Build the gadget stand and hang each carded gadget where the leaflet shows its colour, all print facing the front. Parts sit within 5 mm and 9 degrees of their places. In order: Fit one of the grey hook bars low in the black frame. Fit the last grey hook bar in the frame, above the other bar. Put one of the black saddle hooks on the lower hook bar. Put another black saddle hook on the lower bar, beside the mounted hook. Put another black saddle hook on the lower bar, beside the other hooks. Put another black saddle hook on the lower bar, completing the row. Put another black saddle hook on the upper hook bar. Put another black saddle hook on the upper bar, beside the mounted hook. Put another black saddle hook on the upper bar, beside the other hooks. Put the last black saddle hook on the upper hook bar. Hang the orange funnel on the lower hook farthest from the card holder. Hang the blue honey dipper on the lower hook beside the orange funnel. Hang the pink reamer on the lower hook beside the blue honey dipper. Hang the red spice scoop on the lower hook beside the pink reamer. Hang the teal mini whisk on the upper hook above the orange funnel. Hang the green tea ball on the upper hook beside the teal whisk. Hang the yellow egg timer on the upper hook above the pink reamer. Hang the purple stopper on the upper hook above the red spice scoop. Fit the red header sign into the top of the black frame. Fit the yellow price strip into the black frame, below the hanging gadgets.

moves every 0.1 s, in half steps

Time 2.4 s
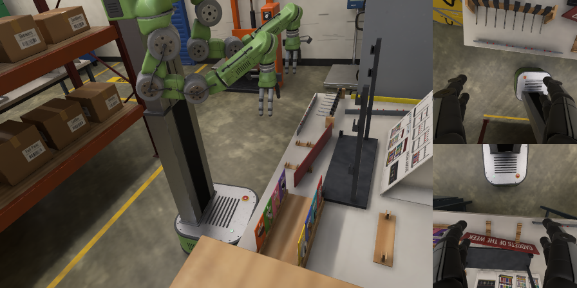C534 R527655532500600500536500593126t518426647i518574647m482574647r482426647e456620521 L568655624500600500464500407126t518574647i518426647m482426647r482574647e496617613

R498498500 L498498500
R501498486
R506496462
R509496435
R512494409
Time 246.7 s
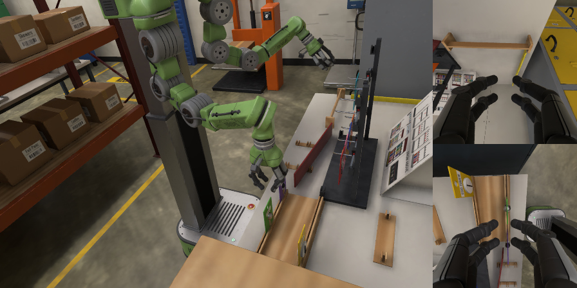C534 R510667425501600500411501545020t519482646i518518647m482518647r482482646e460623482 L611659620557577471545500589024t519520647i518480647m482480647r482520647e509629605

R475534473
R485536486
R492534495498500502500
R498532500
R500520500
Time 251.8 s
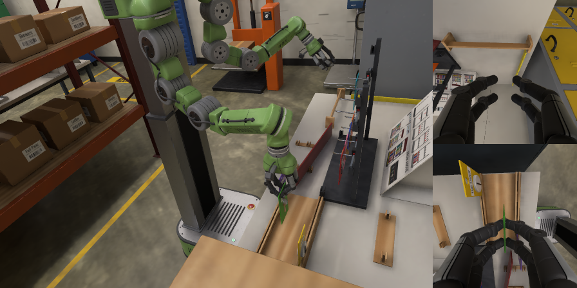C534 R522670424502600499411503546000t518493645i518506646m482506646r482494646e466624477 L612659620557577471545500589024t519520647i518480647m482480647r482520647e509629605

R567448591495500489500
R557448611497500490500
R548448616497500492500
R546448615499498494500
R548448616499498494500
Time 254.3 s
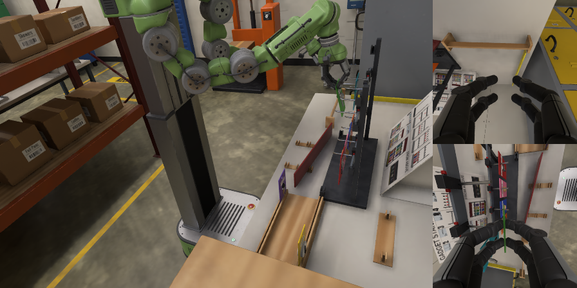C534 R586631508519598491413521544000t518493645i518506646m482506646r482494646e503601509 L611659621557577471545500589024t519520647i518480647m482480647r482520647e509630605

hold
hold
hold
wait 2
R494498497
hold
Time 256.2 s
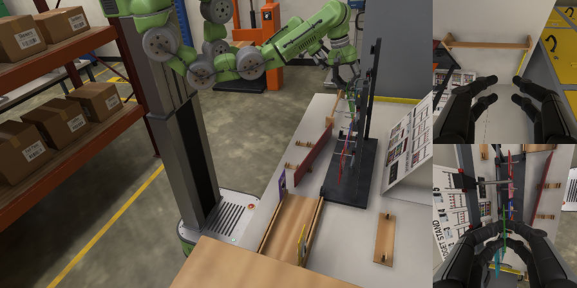C534 R594633504520597489413522544000t518493645i518505646m482506646r482494646e509598507 L612659621557577471545500589024t519520647i518480647m482480647r482520647e509630605

R520504486497500494500
R517502488499500494500
R509502493
Ri499461471m499461470r499539470
hold
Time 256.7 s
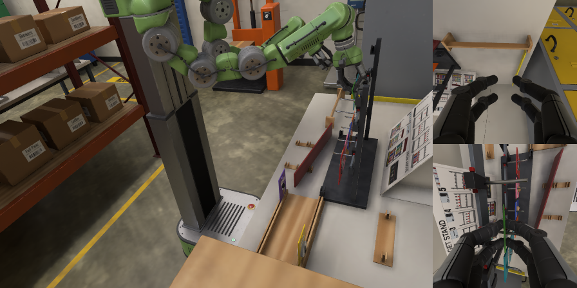C534 R598633501522597489414525544000t518493645i518505646m482506646r482494646e510598506 L612659621557577471545500589024t519520647i518480647m482480647r482520647e509630605

hold
Rt500514493i500478488m500478488r500522488
Rt500499500i500499500m500499500r500501500
Ri500501500m500501500r500499500
Rt500499500i500501500m500501500r500499500
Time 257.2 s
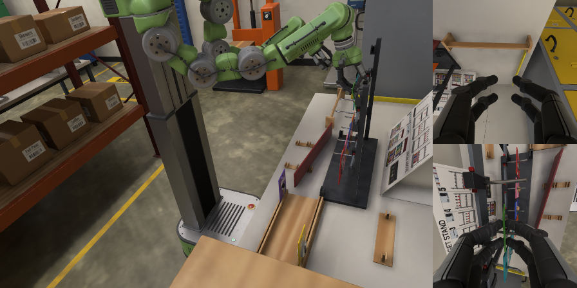C534 R598633502523597489414525544001t518491646i518507647m482508647r482491647e510598506 L612659621557577471545500589024t519520647i518480647m482480647r482520647e509630605

Rt500499499i500501499m500501499r500499499
Rt500498499i500502499m500502499r500498499
Rt500494500i500507500m500507500r500494500
Rt500494501i500507500m500507500
Rt500497501m500505500
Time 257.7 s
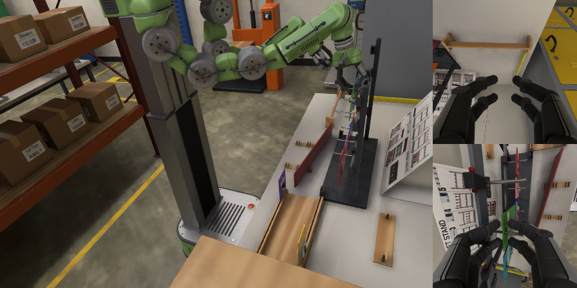C534 R598633502523597489414525544013t518485646i518514646m482514646r482486647e510598506 L612659621557577471545500589024t519520647i518480647m482480647r482520647e509630605

Rm500502500
hold
hold
R490478503t500497500i500503500m500503500r500497500
R481462508
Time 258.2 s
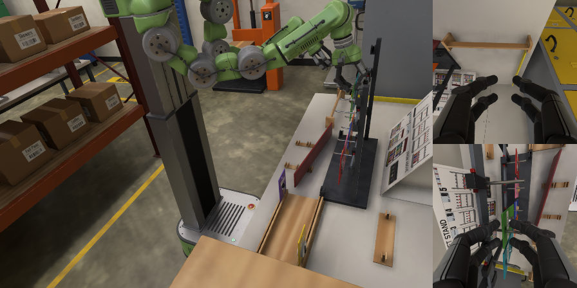C534 R597630502523597489414525544016t518484646i518516646m482516646r482484647e510597507 L612659621557577471545500589024t519520647i518480647m482480647r482520647e509630605

R460462518
R437472524
R422482514
R414492495
R412506457
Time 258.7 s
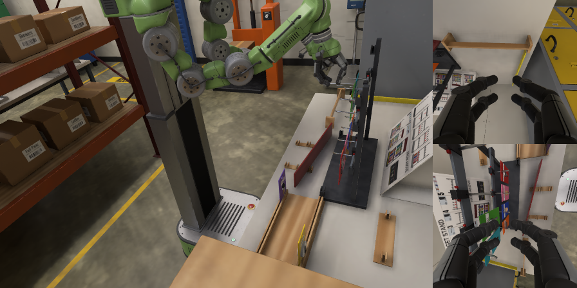C534 R579625504524596489414527544020t518482646i518518646m482518646r482482647e499602508 L611659621557577471545500589024t519520647i518480647m482480647r482520647e509630605

R412518422
R412526404501500506500
R414528396
R421532393501500506500
R427538390501500508500
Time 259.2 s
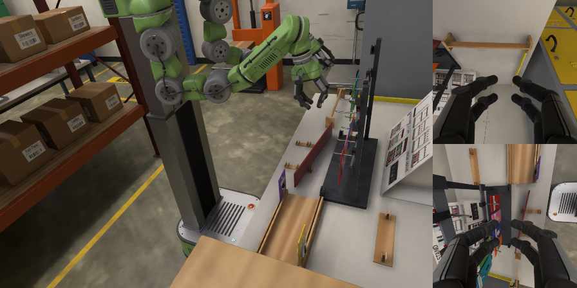C534 R557633478521597490413524544020t518482646i518518646m482518646r482482647e480611498 L611659620557577471545500589024t519520647i518480647m482480647r482520647e509630605

R435546387503500512500
R444552385505502513500
R450554384505502513500
R456554383505500515500
R458552381505500513500
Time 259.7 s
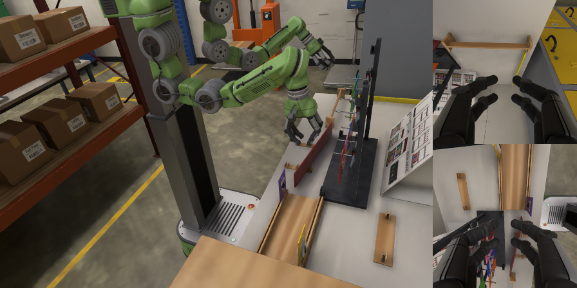C534 R543647448510599495411511545020t518482646i518518646m482518646r482482647e474614486 L612659621557577471545500589024t519520647i518480647m482480647r482520647e509630605

R460552381503500510500
R460548379503500508500
R463544377501500508500
R467540376499500506500
R469536376500500504500
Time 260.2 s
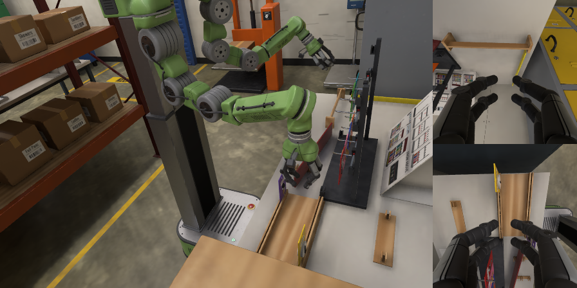C534 R533660415502600499411502545020t518482646i518518646m482518646r482482647e477613469 L611659621557577471545500589024t519520647i518480647m482480647r482520647e509630605

R472530382500502502500e513472429 Le502502500
R475528393
R482528420498500500500
R488530444
R491532467
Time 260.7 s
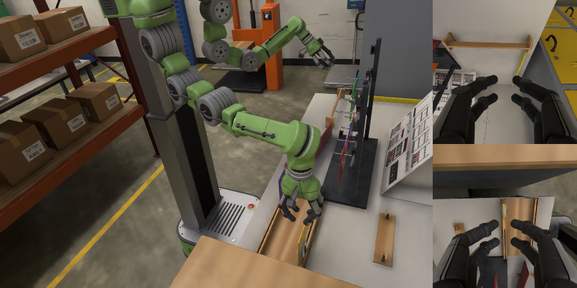C534 R528668392500600501411500545020t518482646i518518646m482518646r482482647e480607453 L611659620557577471545500589024t519520647i518480647m482480647r482520647e509630605

R496534483
R498536496498500500500
R500532500
R500520502498500500500
hold
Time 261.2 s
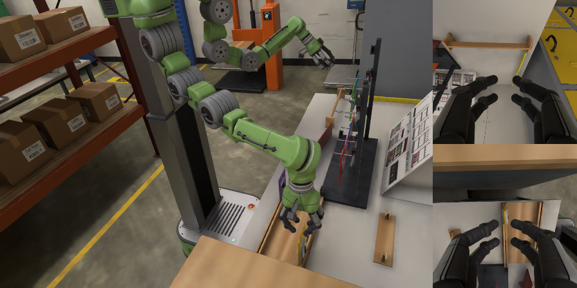C534 R528676391500600500411500545020t518482646i518518646m482518646r482482647e480609451 L611659620557577471545500589024t519520647i518480647m482480647r482520647e509630605

hold
hold
hold
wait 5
R498498504
hold
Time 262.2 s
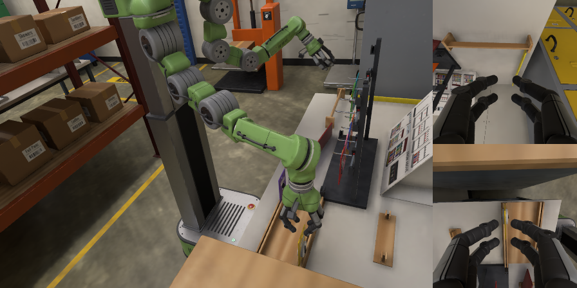C534 R528676391500600500411500545020t518482646i518518646m482518646r482482647e480609452 L611659620557577471545500589024t519520647i518480647m482480647r482520647e509630605

hold
hold
R498516502
R498532502
R498534502502500500500
R498528500
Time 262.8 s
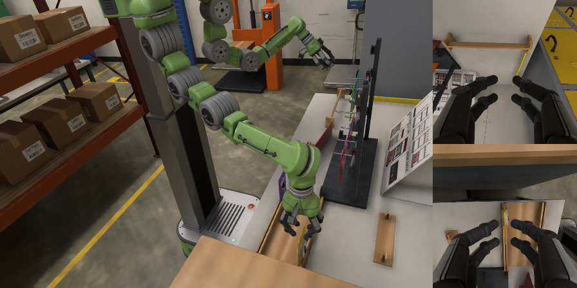C534 R528681391499600501411499545020t518482646i518518646m482518646r482482647e481610451 L611659620557577471545500589024t519520647i518480647m482480647r482520647e509630605

R498526500
R498522502
R498512502
hold
hold
Rt500502500i500498500m500498500r500503500
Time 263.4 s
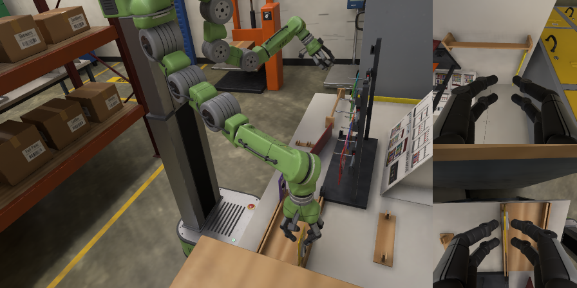C534 R528686391500600501411499545020t518482646i518518646m482518646r482482647e481611451 L611659620557577471545500589024t519520647i518480647m482480647r482520647e509630605

Rt500504500i500496500m500495500r500505500
Rt500504500r500505500
Rt500504500i500496500m500495500r500505500
Rt500504500i500496500m500495500r500505500
Rt500504500i500496500m500495500r500505500
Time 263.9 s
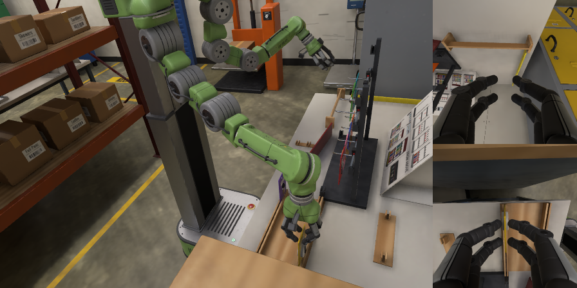C534 R528686391500600501411499545008t518488646i518513646m482511647r482489647e481611451 L611659620557577471545500589024t519520647i518480647m482480647r482520647e509630605

Rt500504500i500496500m500495500r500506500
Rt500504500i500496500m500495500r500506500
Rt500504500i500496500m500495500
Rt500504500i500496500m500500499r500501499
Rt500505498i500493497m500491496r500510495
Rt500516491i500477487m500474485r500526485
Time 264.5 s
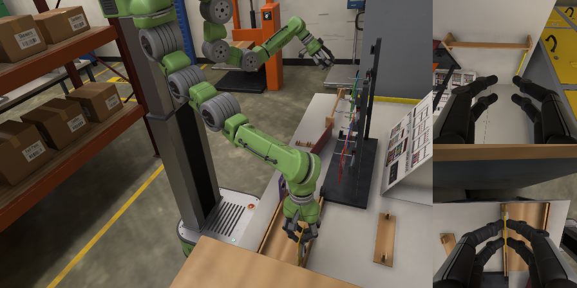C534 R528686391500600501411499545000t518493647i518508647m482508647r482493647e481611451 L611659620557577471545500589024t519520647i518480647m482480647r482520647e509630605

Rt500525483i500464474m500461473r500539472
Rt500527481i500461471m500459469r500541469
hold
Rt500526483
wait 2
R498478502
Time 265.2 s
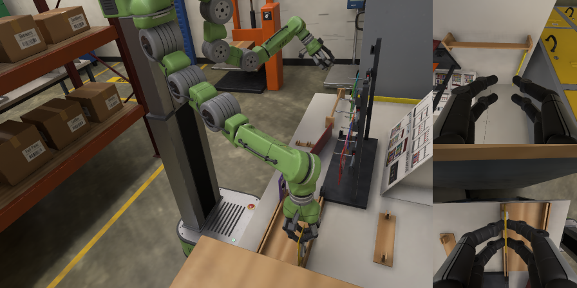C534 R528686391500600501411499545000t518495645i518507645m482507646r482495646e481611451 L611659620557577471545500589024t519520647i518480647m482480647r482520647e509630605

R494458503
R479448512
R465448523
R465450543500500500500
R477450564
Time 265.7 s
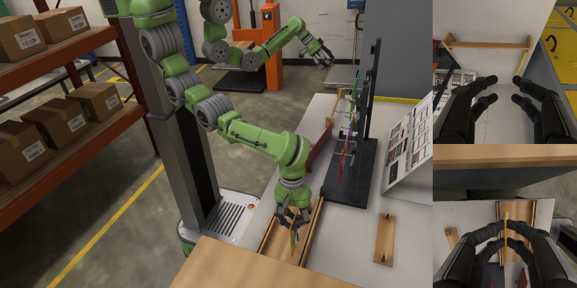C534 R523674396501600500411501545000t518495645i518507645m482507646r482495646e475614457 L611659620557577471545500589024t519520647i518480647m482480647r482520647e509630605

R505454589500500500500
R531454608500500498500
R544454617500500498500
R546452617500500498500
R548448616500500496500
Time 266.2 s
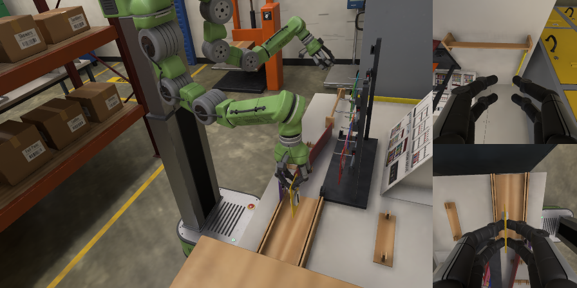C534 R530661424503600498411504545000t518495645i518507645m482507646r482495646e472617475 L612659621557577471545500589024t519520647i518480647m482480647r482520647e509630605

R548444614500500496500
R551440610500500496500
R553438608499500494500
R555436606499500494500
R555434606499498494500
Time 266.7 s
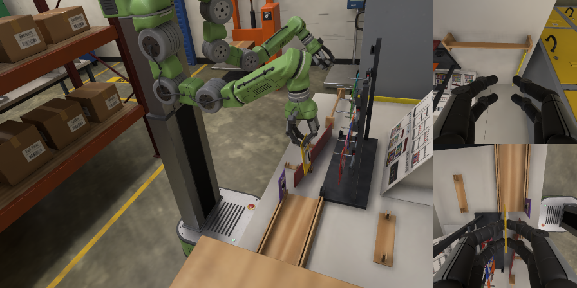C534 R545645453508600495411510545000t518495645i518507645m482507646r482495646e475612487 L611659621557577471545500589024t519520647i518480647m482480647r482520647e509630605

R555436604499498492500
R557440605497500492500
R557454605497500492500
R560468603497500492500
R555482588499500492500
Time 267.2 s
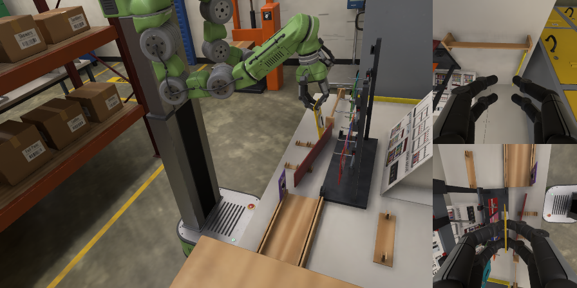C534 R562631481515598491412517544000t518495645i518507645m482507646r482495646e485606497 L612659621557577471545500589024t519520647i518480647m482480647r482520647e509630605

R549492566499500494500
R543498535
R539500512500500496500
R533504495
R528504487
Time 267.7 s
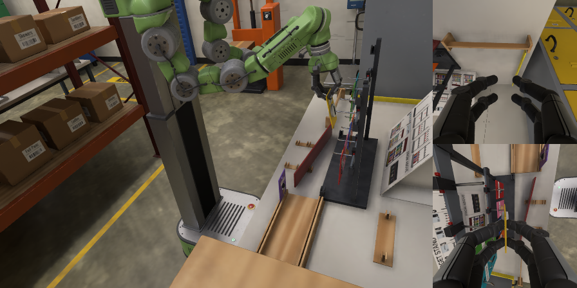C534 R574631490518598490413520544000t518495645i518507645m482507646r482495646e494605501 L612659621557577471545500589024t519520647i518480647m482480647r482520647e509630605

R515502490
hold
hold
hold
hold
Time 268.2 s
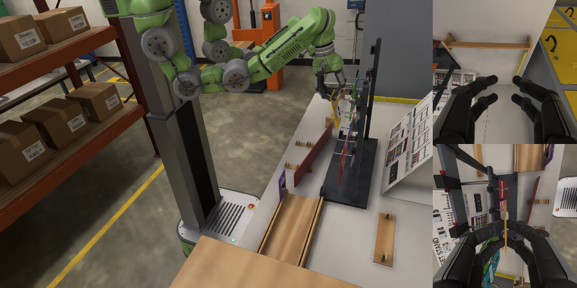C534 R577631489518598490413521544000t518495645i518507645m482507646r482495646e496605500 L612659621557577471545500589024t519520647i518480647m482480647r482520647e509630605

hold
hold
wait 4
R496498498
Re486474499
R496500498
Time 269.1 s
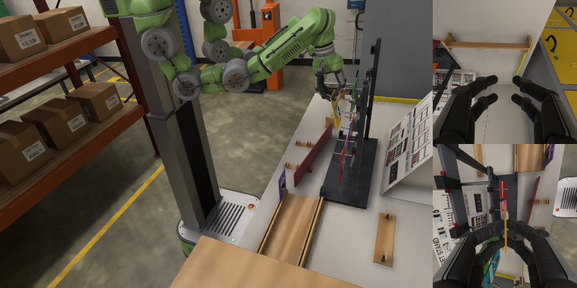C534 R577631489518598490413521544000t518495645i518507645m482507646r482495646e496605500 L612659621557577471545500589024t519520647i518480647m482480647r482520647e509630605

hold
hold
Rt500525484i500461471m500459469r500539471
R500498496
R507498493
R511498491502498500500
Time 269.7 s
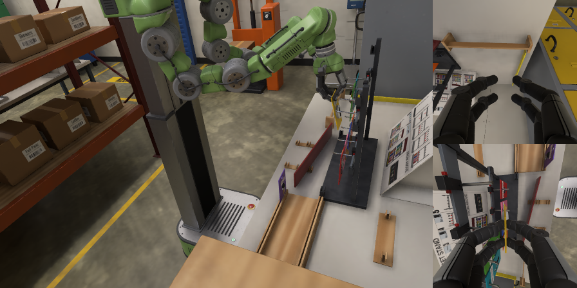C534 R577632488518598490413521544000t518495645i518507645m482507646r482495646e497604500 L612659621557577471545500589024t519520647i518480647m482480647r482520647e509630605

R511498491
R511500491
R513500489500500498500
R515502490498500496500
R517502490499500494500
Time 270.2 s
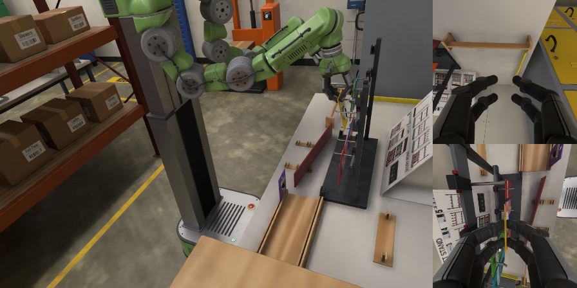C534 R582632486519598491413521544000t518495645i518507645m482507646r482495646e500603498 L612659621557577471545500589024t519520647i518480647m482480647r482520647e509630605

R519504488497500494500
R519502488497500492500
R517502488497500492500
R515502490
R509502493
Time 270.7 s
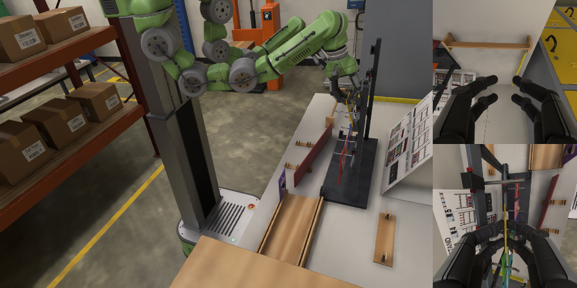C534 R588633483524596489414526543000t518495645i518507645m482507646r482495646e502604497 L612659621557577471545500589024t519520647i518480647m482480647r482520647e509630605

R502500496
hold
hold
Rt500519489i500469480m500467479r500532480
Rt500507497i500488495m500488495r500512495
Rt500499500i500501500m500501500r500499500
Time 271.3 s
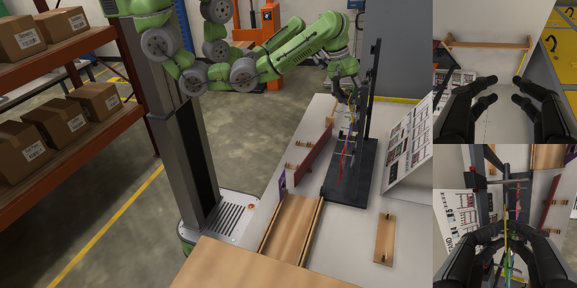C534 R589634483524596489414527543000t518495646i518507646m482507646r482494647e503604497 L612659621557577471545500589024t519520647i518480647m482480647r482520647e509630605

Rt500499500
Rt500499499i500502499m500501499r500499499
Rt500499499i500502499m500501499r500499499
Rt500495500i500505500m500505500r500494500
Rt500493501i500506501m500506500r500492500
